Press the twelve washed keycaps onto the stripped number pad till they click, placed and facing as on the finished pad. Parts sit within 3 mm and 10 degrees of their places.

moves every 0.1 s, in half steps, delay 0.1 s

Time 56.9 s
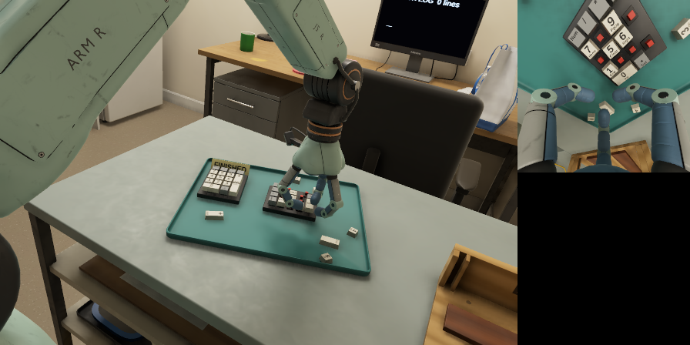C529 R541601399503600492600497504029t500477633i519511632m481512633e486489359

R527522398489528494500
R521522419493522494500
R515518441493516494500
R510512467496510495500
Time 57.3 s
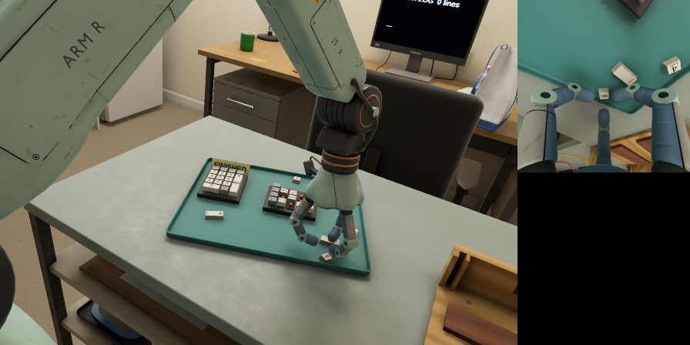C529 R546606379505599485599493485029t500477633i519511632m481512633e489486353

hold
hold
hold
hold
R502508499498498501500
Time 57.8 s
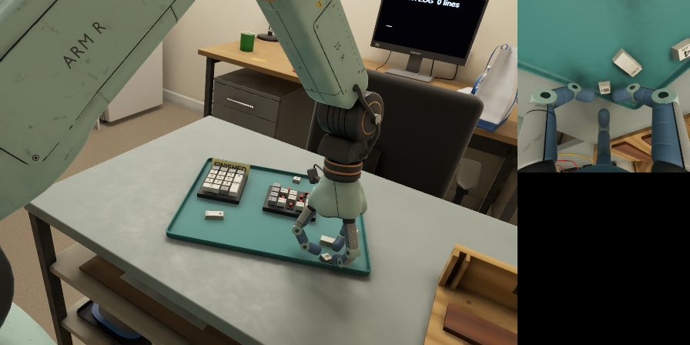C529 R547607377506598484598491482029t500477633i519511632m481512633e490486352

R504516500499496503500
R504518500
R502512499
hold
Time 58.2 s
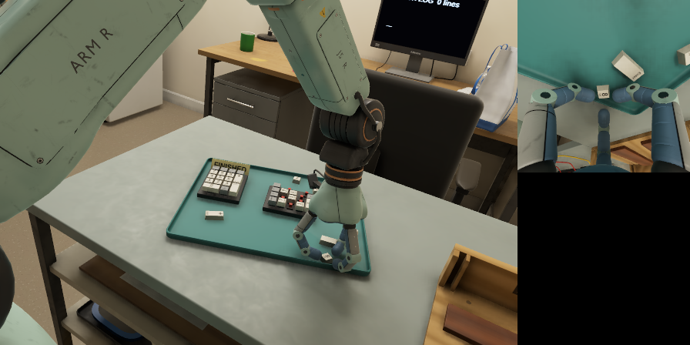C529 R548609376505598483598492484029t500477633i519511632m481512633e492488353

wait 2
Rt500505500i496498500m504497500
hold
Ri496498500m504497500
Rt500504500i496498500m504498500
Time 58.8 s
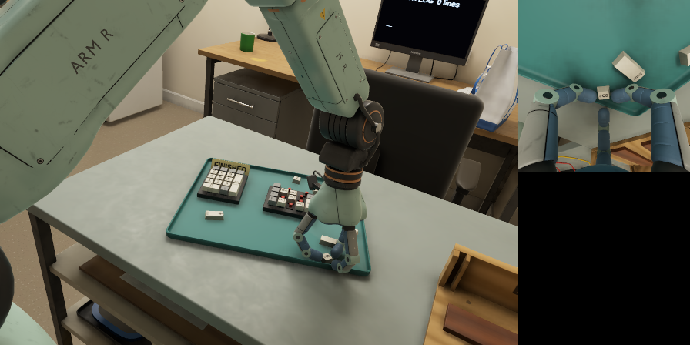C529 R548610376505598483598492484023t500481633i517510632m483510633e492488353

Ri496498500m504498500
Rt500504500i496498500m504498500
Rt500500499i498498499m501499499
Ri498498498
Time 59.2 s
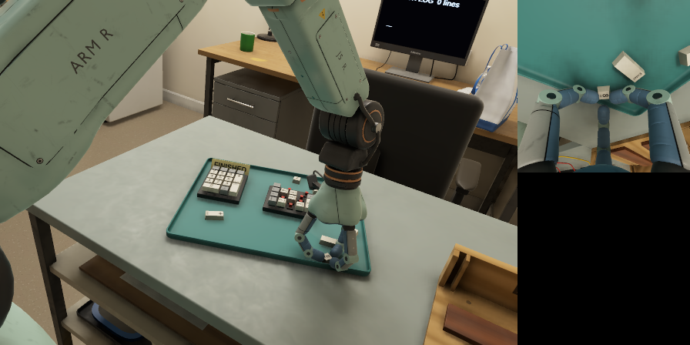C529 R548610376505598483598492484016t500484633i515509633m487507633e492488353

R500498500
R500488500t500502498i497498498m501499499
R499480507501488502500
R493480518502468504500
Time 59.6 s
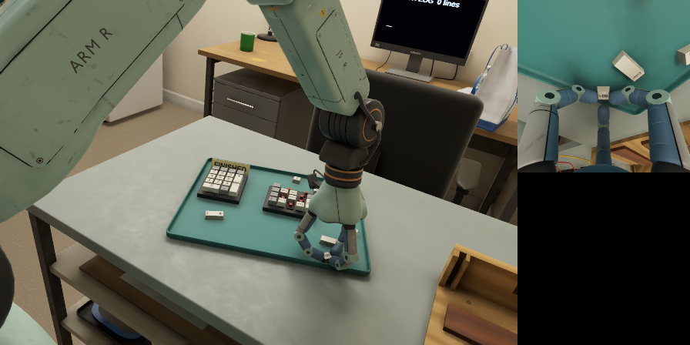C529 R548609376505598483598492484016t500483633i514509632m487507632e491487353

R486480532503446507500t500502499i499497499m501500500
R480482544505426511500
R478482549505414511500
R476482554507404510500
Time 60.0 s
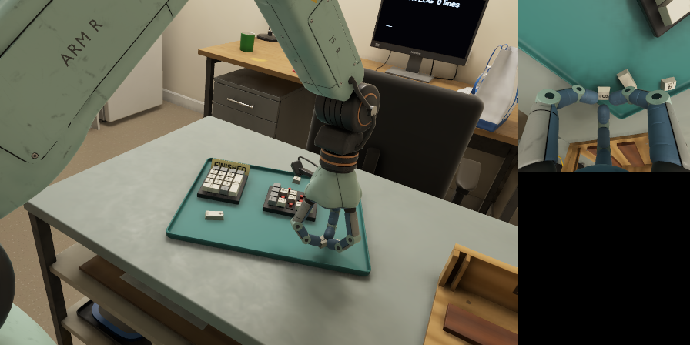C529 R545604383505599488598497521015t500483632i513509633m489506631e488485353

R475482557507398510500
R475486557508398508500
R475490557509398505500
R473494558508398503500
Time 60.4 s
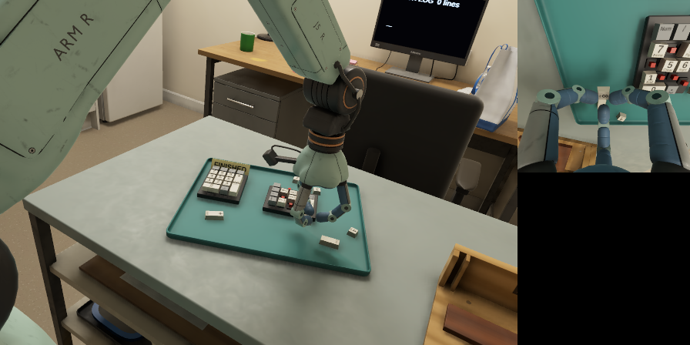C529 R540601395505600497558500581015t500483632i514509633m489506631e484484354

R475498557508398499500
R473502558507398497500
R474502555507402497500
R476504554508404494500
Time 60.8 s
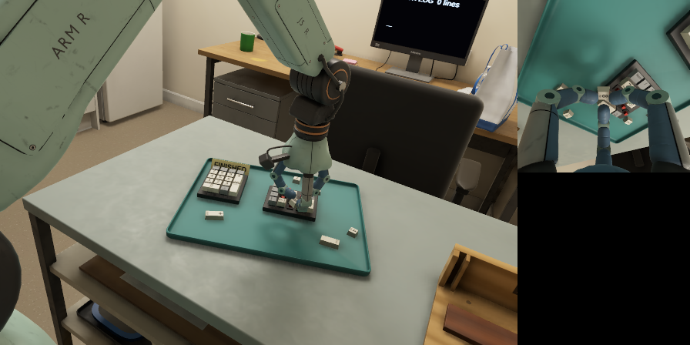C529 R534600408504600506487495599015t500483632i514509633m489506631e481485357

R481506546508418492500
R483508536508434492500
R488508523505456496500
hold
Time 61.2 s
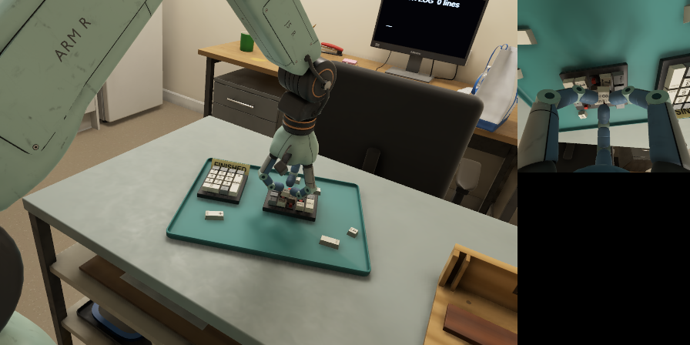C529 R530601419504599513431493572015t500483632i514509633m489506631e479487360

R501502502502496499500
hold
hold
hold
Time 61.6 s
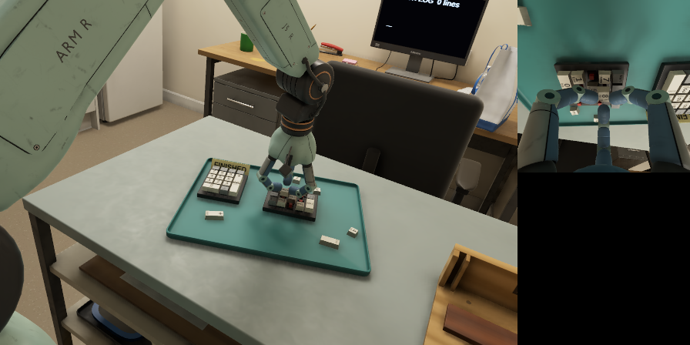C529 R530602420503599515425493566015t500483632i514509633m489506631e479488361

R498506501503496503500
R499512503506494504500
R500514500505494502500
R500510500503498501500
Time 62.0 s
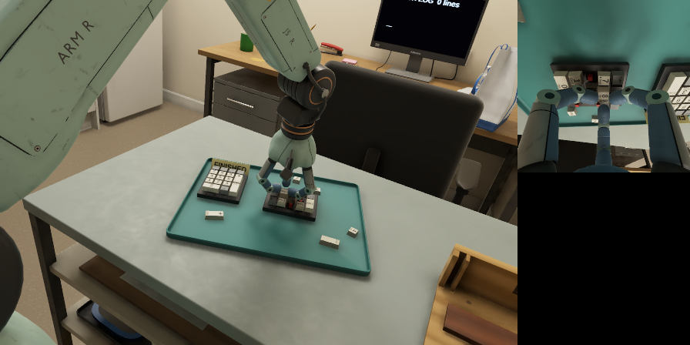C529 R529603420501598517424490564015t500483632i514509633m489506631e480488361

hold
hold
hold
R500500500500498500500t500501500i499498499
Rt500500499i499500500
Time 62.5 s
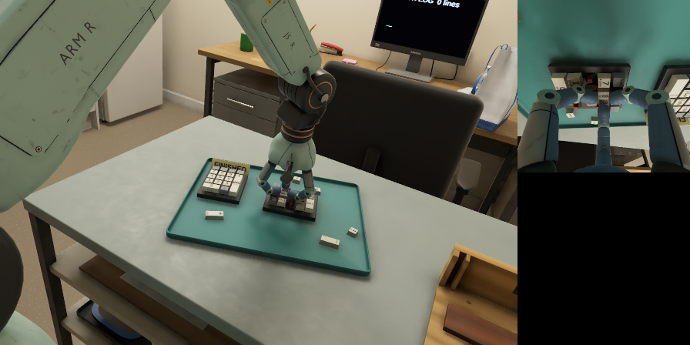C529 R529604420501598518423489563015t500483632i514509633m489506631e480489361

Rt500498500i502501500m498501500
Rt500495500i504502500m496502500
Rt500495500i506503500m493504500
R500498500i505502500m494504501
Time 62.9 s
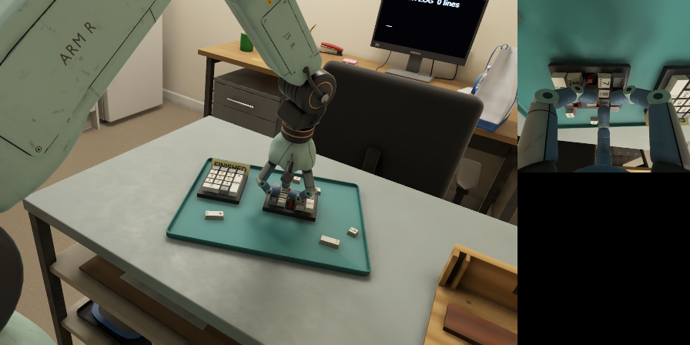C529 R529604420501598518423489563020t500480632i516510633m487508631e481489361

R500490500t500498500m495503501
R503482503500502500500
R521482517496502500500
R541490534489500500500
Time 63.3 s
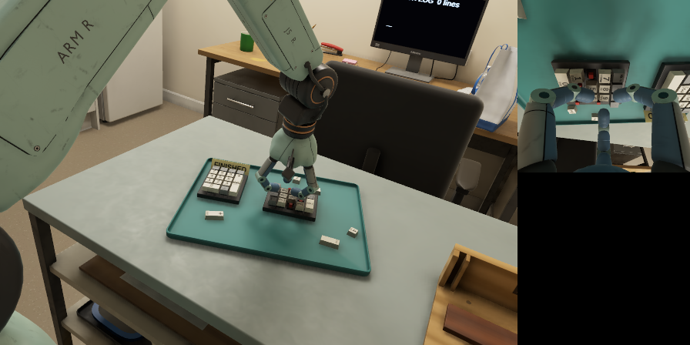C529 R530602421501598518423489563029t500477632i519512633m481511632e480488360

R564506555483500501500
R578520568481500502500
R573530562483500501500
R559532548487500499500
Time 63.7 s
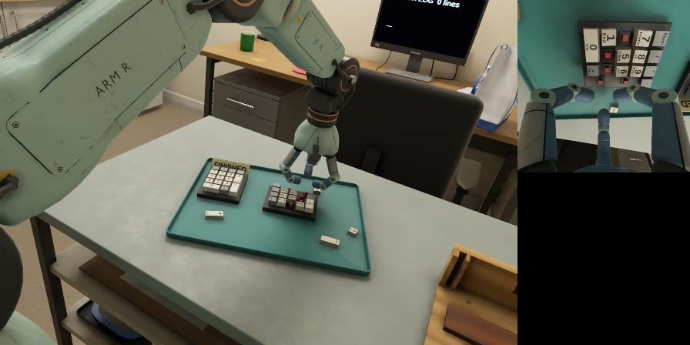C529 R544604432500600505423497564029t500477632i520512633m481511632e489504368

R532522527493500499500
R512508512
hold
hold
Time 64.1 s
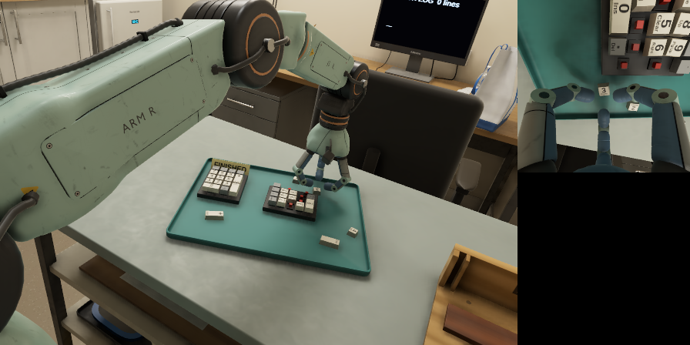C529 R550607437500600499424500564029t500477632i520512633m481511632e497522372

hold
R500508500
R500514500
R500514500
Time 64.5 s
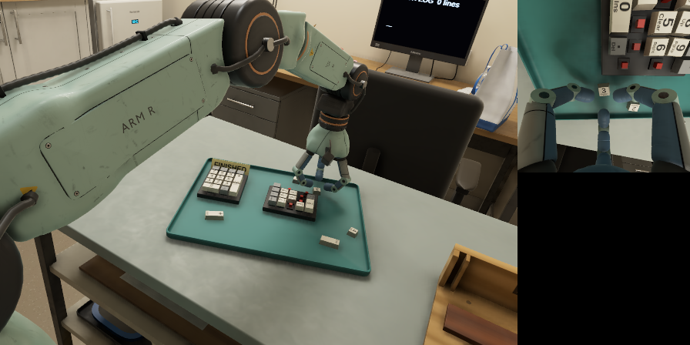C529 R550608437500600500424500564029t500477632i520512633m481511632e497522372

R500510500
hold
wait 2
Rt500506500i496497500m504498500
hold
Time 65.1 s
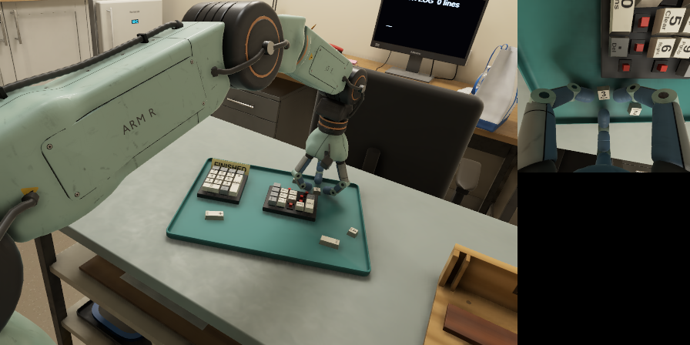C529 R550610437500600500424500564029t500477632i520512633m481511632e497523373

Ri496497500
Rt500503500i495497500m504498500
Rt500503501m504498501
Rt500501501i499499500m504498501
